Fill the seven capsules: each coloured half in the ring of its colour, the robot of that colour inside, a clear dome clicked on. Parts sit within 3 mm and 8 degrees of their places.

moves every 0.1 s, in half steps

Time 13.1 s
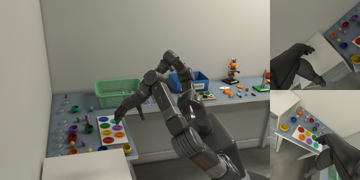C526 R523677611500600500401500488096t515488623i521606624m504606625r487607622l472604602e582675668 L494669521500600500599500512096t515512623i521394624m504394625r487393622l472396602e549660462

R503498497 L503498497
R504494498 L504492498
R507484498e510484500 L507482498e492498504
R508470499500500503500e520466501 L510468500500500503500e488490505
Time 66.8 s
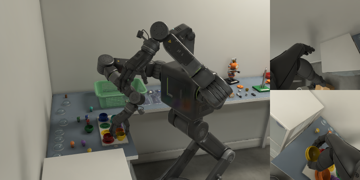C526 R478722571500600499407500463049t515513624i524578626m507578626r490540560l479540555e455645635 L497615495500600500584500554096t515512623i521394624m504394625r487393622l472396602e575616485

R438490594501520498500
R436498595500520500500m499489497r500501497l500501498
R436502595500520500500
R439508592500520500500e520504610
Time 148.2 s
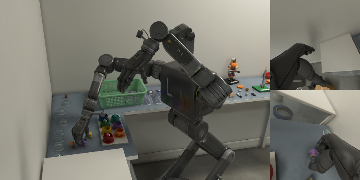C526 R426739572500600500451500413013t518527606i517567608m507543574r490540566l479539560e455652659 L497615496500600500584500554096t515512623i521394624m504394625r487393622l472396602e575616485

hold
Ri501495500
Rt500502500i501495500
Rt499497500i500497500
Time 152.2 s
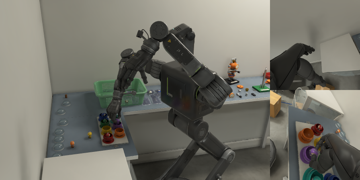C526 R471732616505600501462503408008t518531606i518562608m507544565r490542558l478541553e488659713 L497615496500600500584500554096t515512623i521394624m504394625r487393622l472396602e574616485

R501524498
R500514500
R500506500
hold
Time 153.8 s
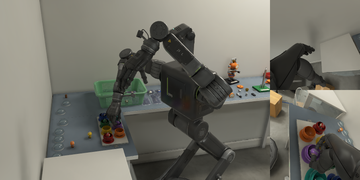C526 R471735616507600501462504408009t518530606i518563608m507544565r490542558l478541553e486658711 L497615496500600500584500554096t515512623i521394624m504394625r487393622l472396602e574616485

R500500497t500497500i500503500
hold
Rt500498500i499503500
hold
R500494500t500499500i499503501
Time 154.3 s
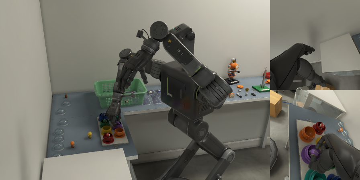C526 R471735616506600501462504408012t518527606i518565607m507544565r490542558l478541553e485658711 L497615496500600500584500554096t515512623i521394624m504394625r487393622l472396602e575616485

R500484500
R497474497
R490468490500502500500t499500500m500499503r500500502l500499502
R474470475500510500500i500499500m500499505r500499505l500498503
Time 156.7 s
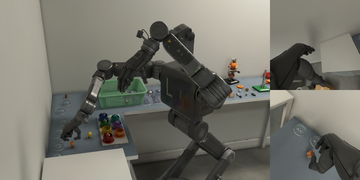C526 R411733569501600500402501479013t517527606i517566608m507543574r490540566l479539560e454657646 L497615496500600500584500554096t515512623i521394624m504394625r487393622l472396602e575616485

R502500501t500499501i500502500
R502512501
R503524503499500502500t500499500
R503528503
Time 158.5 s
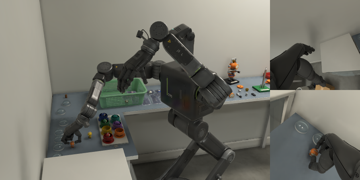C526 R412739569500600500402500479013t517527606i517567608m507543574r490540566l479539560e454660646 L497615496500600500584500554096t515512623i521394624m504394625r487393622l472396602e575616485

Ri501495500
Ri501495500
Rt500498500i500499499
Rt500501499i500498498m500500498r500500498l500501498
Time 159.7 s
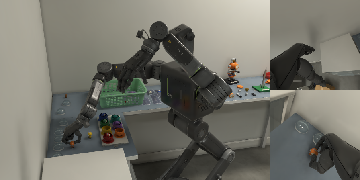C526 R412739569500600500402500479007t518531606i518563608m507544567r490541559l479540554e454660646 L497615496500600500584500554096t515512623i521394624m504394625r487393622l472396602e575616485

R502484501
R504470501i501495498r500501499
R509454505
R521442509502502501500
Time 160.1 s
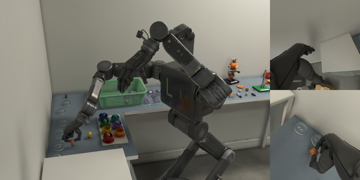C526 R412734569500600500402500479008t518531606i518563608m507545566r490542558l479541553e454658647 L497615495500600500584500554096t515512623i521394624m504394625r487393622l472396602e575616485

R536434517500506500500
R558438524500512500500
R577450533500516500500
R593468538501518498500
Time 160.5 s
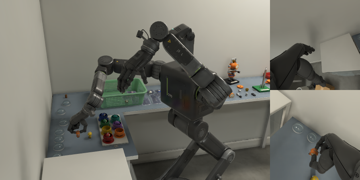C526 R422723574499600500401499486008t518531606i518563608m507545566r490542558l479541553e454652653 L497615496500600500584500554096t515512623i521394624m504394625r487393622l472396602e575616485

R598482542501518498500
R604492544501520498500e503490515
R604498544500520500500e502492507
R604500544501520498500
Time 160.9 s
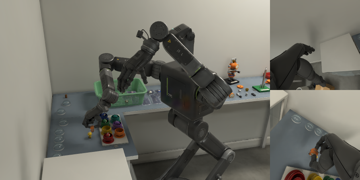C526 R442721582499600500400499499008t518531606i518563608m507545566r490542558l479541553e455649657 L497615496500600500584500554096t515512623i521394624m504394625r487393622l472396602e574616485

R604500544501518498500
R605500543501518498500
R605504543501520498500
R596508541501518498500
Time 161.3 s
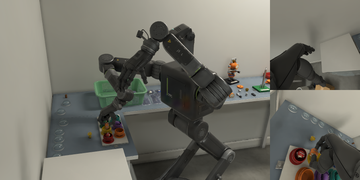C526 R462721591499600500401499512008t518531606i518563608m507545566r490542558l479541553e455651656 L497615496500600500584500554096t515512623i521394624m504394625r487393622l472396602e574616485

R586512535501516498500e497502456
R566518526501512498500e498486452
R544522519501510498500e500482456
R524520512e503490468
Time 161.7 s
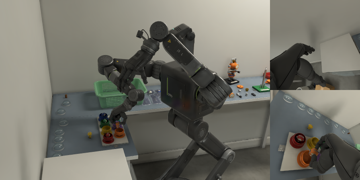C526 R475724596500600500402500521008t518531606i518563608m507545566r490542558l479541553e454650648 L497615495500600500584500554096t515512623i521394624m504394625r487393622l472396602e574616485

R511510506500504500500
hold
R502498501
hold
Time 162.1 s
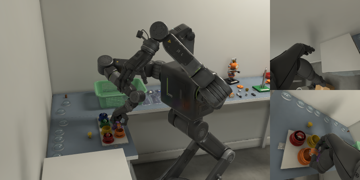C526 R476726597500600500403500522008t518531606i518563608m507545566r490542558l479541553e454649646 L497615495500600500584500554096t515512623i521394624m504394625r487393622l472396602e574616485

hold
hold
R502514501
R502528501
R502536501
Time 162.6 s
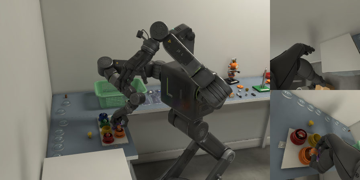C526 R476729597500600500403500522008t518531606i518563608m507545566r490542558l479541553e454651645 L497615495500600500584500554096t515512623i521394624m504394625r487393622l472396602e574616485

R502532501
R502526501
R502516501
R502506501
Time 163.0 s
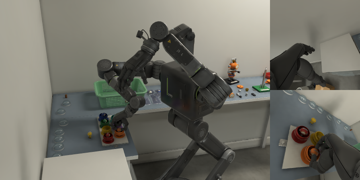C526 R476734597500600500403500522008t518531606i518563608m507545566r490542558l479541553e454655644 L497615495500600500584500554096t515512623i521394624m504394625r487393622l472396602e574616485

hold
hold
Rt500501499i500497499
Ri500499500
Rt500499500i500501500
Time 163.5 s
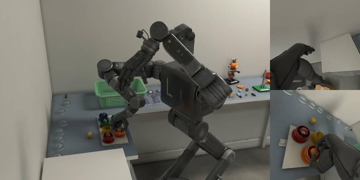C526 R476735597500600500403500522008t518531606i518563608m507545566r490542558l479541553e454655644 L497615495500600500584500554096t515512623i521394624m504394625r487393622l472396602e574616485

Rt500498500
Rt500497501i500502500
Rt500497500i500502500
Ri500503500
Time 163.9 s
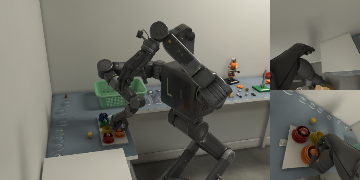C526 R476734597500600500403500522011t518528606i518564608m507545566r490542558l479541553e454655644 L497615495500600500584500554096t515512623i521394624m504394625r487393622l472396602e574616485

hold
R502498501
R502488501
R500478500
R493470499m500499502r500500502l500500502
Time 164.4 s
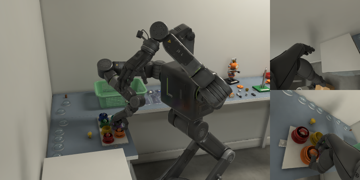C526 R476733597500600500403500522013t518527606i518567608m507545566r490542558l479541553e454654644 L497615495500600500584500554096t515512623i521394624m504394625r487393622l472396602e574616485

R480470499t500501500m500499505r500500503l500499504
R454474499m500500506r500500504l500499503
R431480495500502500500m500500506r500500503
R413486493l500500502
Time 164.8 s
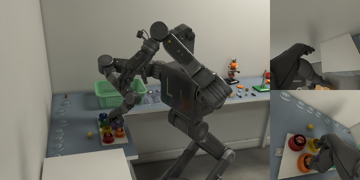C526 R468728596500600500403500523012t518528606i518567608m507544572r490542562l478540556e454649651 L497615495500600500584500554096t515512623i521394624m504394625r487393622l472396602e574616485

R405492492500504500500r500500502
R401496491
R401500491500504500500r500500502l500500501
R403508492r500499501e502494510
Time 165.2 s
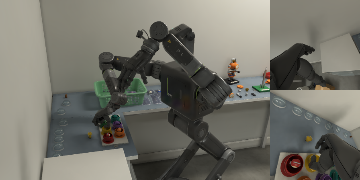C526 R451727594500600501403500525012t518528606i518567608m507544574r490542564l478540558e455648657 L497615496500600500584500554096t515512623i521394624m504394625r487393622l472396602e574616485

R407514493499502502500r500499501
R429524495499502502500r500499501l501499501
R454530496
R480522499
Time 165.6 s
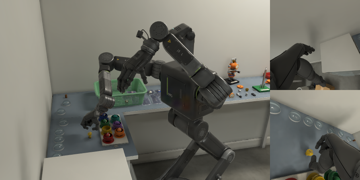C526 R434731593501600500404501526012t518528606i518567608m507544574r490541565l478540559e455649657 L497615496500600500584500554096t515512623i521394624m504394625r487393622l472396602e575616485

R496508499
hold
R503498500
hold
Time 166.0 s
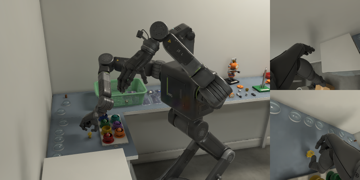C526 R433733592500600500404500526012t518528606i518567608m507544574r490540566l479539559e455650656 L497615496500600500584500554096t515512623i521394624m504394625r487393622l472396602e575615485

R502506501500502500500t499497501i499502500
R503518500
R504526498t499498500
R503526500
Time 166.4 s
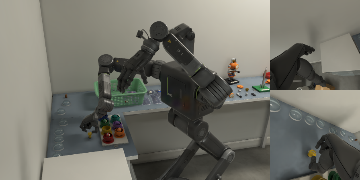C526 R433737592500600500404500527015t517526607i517569608m507544574r490540566l479539559e454652655 L497615496500600500584500554096t515512623i521394624m504394625r487393622l472396602e575615485

R502518501
hold
hold
hold
Rt501505500i501495500
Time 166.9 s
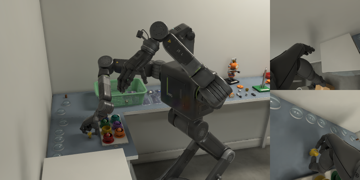C526 R433739592500600500404500527015t517526606i517569608m507544574r490540566l479539559e454653655 L497615496500600500584500554096t515512623i521394624m504394625r487393622l472396602e575615485

hold
Ri501495500
Ri500495500
Rt500499500i500497500
Rt500499499i500498498
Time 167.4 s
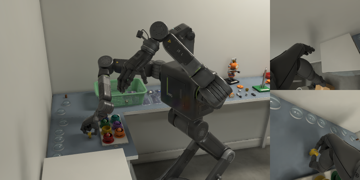C526 R433739592500600500404500527008t518530607i518563608m507544574r490540566l479539559e454653655 L497615496500600500584500554096t515512623i521394624m504394625r487393622l472396602e575615485

Rt500501499i501498498m500500497r500500497l500500498
hold
Rt500504499i500496499m500500497l501500497
Ri500496499m500500497r500500497
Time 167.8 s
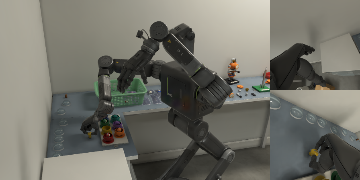C526 R433739592500600500404500527008t518530606i518562608m507544571r490540563l479539557e454653655 L497615496500600500584500554096t515512623i521394624m504394625r487393622l472396602e575615485

Rm500500497l501501498
Rm500500497r500500497l500500498
Rm500500497l500500498
hold
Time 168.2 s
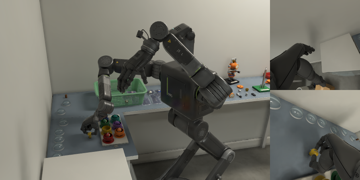C526 R433739592500600500404500527008t518530606i518563608m507544567r491540560l479539554e454653655 L497615496500600500584500554096t515512623i521394624m504394625r487393622l472396602e575615485

R502490501r499501498l500501499
R502480501
R504464501
R512452505
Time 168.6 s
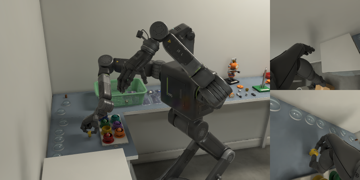C526 R433736592500600500404500527008t518530606i518563608m507544566r490541559l479540553e455651656 L497615496500600500584500554096t515512623i521394624m504394625r487393622l472396602e575615485

R525442510499496502500
R540438518499488502500
R562452528500482500500
R580470535501478498500
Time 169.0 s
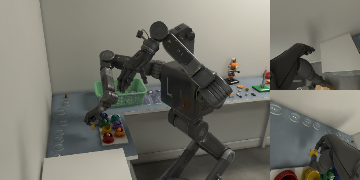C526 R440725595500600500402500521008t518530606i518563608m507544566r490541558l479540553e456646663 L497615496500600500584500554096t515512623i521394624m504394625r487393622l472396602e575615485

R582490536501478498500
R571500530500482500500e508498525
R552508522500486500500
R537512515500490500500
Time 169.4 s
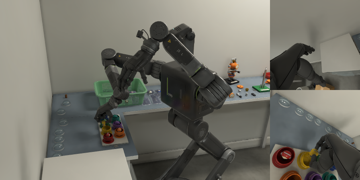C526 R454725601500600500400500508008t518530606i518563608m507544566r490541558l479540553e458646669 L497615496500600500584500554096t515512623i521394624m504394625r487393622l472396602e574616485

R519508508
hold
hold
hold
R503512500
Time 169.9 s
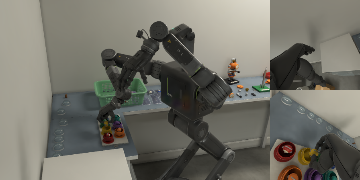C526 R456726602500600500400500506008t518530606i518563608m507544566r490541558l479540553e458647670 L497615496500600500584500554096t515512623i521394624m504394625r487393622l472396602e574616485

R504526501
R503536503
R502534501
R502526501
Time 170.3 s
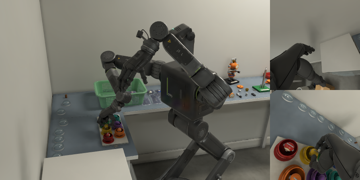C526 R456731602500600500400500506008t518530606i518563608m507544566r490541558l479540553e457650668 L497615496500600500584500554096t515512623i521394624m504394625r487393622l472396602e574616485

R502516501
hold
hold
hold
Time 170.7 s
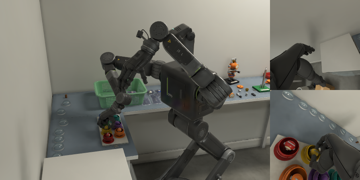C526 R456734603500600500400500506008t518530606i518563608m507544566r490541558l479540553e457651667 L497615496500600500584500554096t515512623i521394624m504394625r487393622l472396602e574616485

Rt500501499i501498499
Rt500499500i500499500
Ri500501500
Rt500498500i500502500
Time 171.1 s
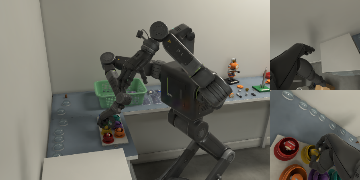C526 R456734603500600500400500506009t518529606i518563608m507544566r490541558l479540553e457651667 L497615496500600500584500554096t515512623i521394624m504394625r487393622l472396602e574616485

Rt500497500i500503500
hold
Ri499502500
Ri499502500
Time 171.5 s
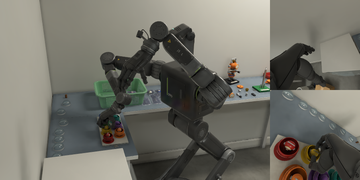C526 R456734603500600500400500506012t518527606i517565608m507544566r490541558l479540553e457651667 L497615496500600500584500554096t515512623i521394624m504394625r487393622l472396602e574616485

R502494501
R503484500
R503466500
R502450501t500501500m500500503r500500502l500500502
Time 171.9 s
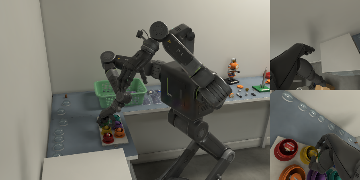C526 R456730602500600500400500506013t518527606i517567608m507544566r490541558l478541553e457650668 L497615496500600500584500554096t515512623i521394624m504394625r487393622l472396602e574616485

R502454501m500500505r500500504l500500503
R503472500500498500500i500499500m500500506
Rm499500505r500500503l500500503
Rr500500502
